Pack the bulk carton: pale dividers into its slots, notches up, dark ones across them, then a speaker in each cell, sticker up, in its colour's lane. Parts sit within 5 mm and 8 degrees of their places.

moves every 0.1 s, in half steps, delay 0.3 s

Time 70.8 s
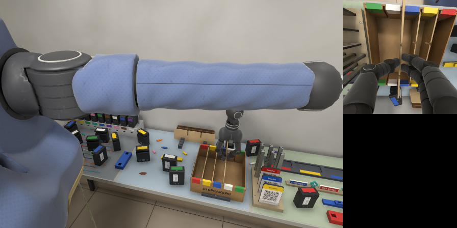C531 R573692465499600500404499528000t500490675i515511678m485512678e583553370

hold
hold
hold
R498520498
R498546498
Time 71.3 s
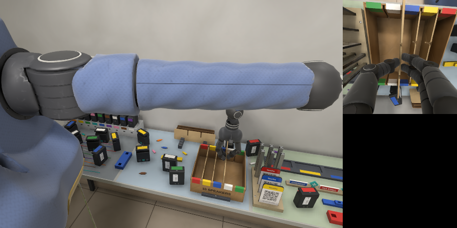C531 R573692465499600500404499528000t500490675i515511678m485512678e583553371

R498560498
R498562498e499506541
R497548496
R498526498
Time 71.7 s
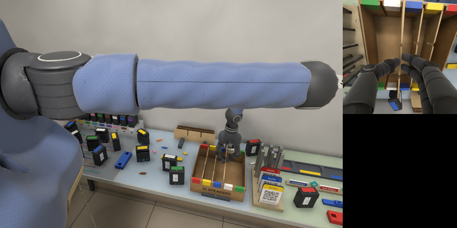C531 R573701465499600499404499528000t500490675i515511678m485512678e583554376

R497510494
hold
hold
R498498498
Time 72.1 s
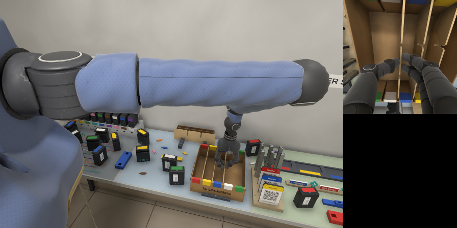C531 R573709465499600500404499528000t500490675i515511678m485512678e582555380

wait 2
Rt500504499i500496499m500497499
Rt500501500i500499500m500499500
Rt500498500i500502500m500502500
Rt500497500i500503500m500503500
Rt500497500m500503500
Ri500502500m500502500
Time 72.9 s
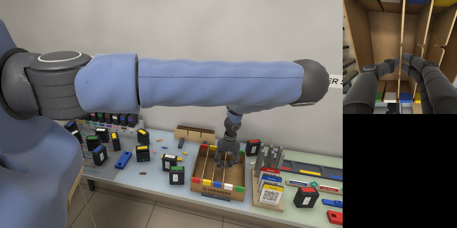C531 R573709465499600500404499528001t500489676i515512679m485512678e582555380

Rt500498500i500502500
Rt500498501
R496482501
R496460503500498500500t500498501
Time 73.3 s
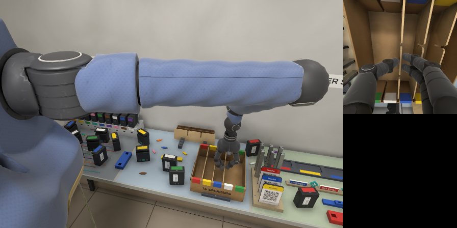C531 R573709465499600500404499528007t500486676i515515679m485515678e582555380

R489436518500488500500t500499500
R479418544500472500500
R466422575500456500500
R454442597500442500500
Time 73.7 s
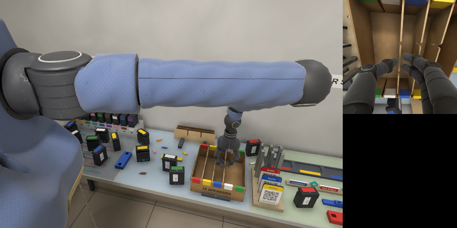C531 R572702467499600500403499524009t500484677i515516679m485515678e583554377

R448464612500434498500
R447482617502432498500e475488622
R445490615502432500500
R447492613502432498500
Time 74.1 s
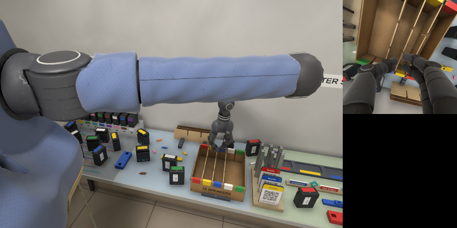C531 R564689487499600500401499484010t500483677i515516679m485515678e580552393

R446496611502432498500
R447496613502430500500e446494623
R447496613502432500500e440490622
R449496613502434498500
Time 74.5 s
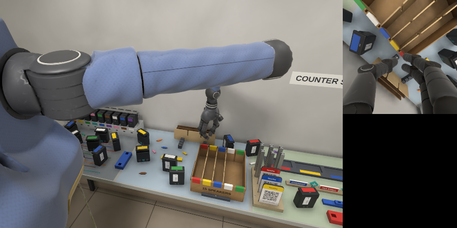C531 R554689510499600500419499442010t500483677i515516679m485515678e575550413

R455496593502442498500
R467494567502458500500
R480496536502476500500
R492496514504490499500
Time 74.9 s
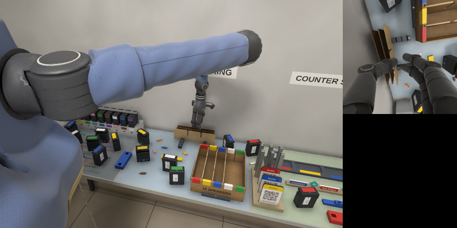C531 R543689535500600499458499409010t500483677i515516679m485515678e562548439

hold
hold
hold
hold
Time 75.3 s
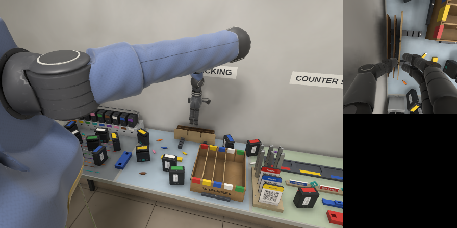C531 R540689543500600500473500404010t500483677i515516679m485515678e556548448

hold
hold
R499496496
hold
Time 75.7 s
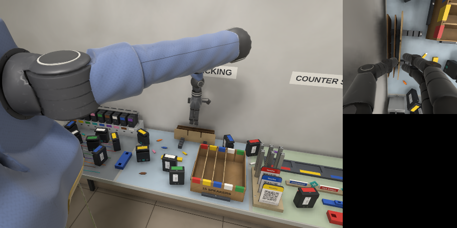C531 R540689543500600500473500404010t500483677i515516679m485515678e556548448

hold
hold
R497520496
R497544496
